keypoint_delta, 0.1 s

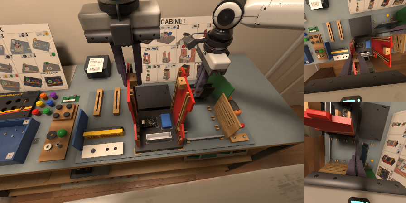R 178 393 356, 0 100 0, -10 0 99, 5. L -52 255 256, 0 100 0, 99 0 10, 23. Base. Head -8 54. Camera 547, 0 81 59, 100 0 0

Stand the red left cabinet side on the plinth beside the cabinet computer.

R500500500499500505500500495 L500507499477500498523500502 B500500500
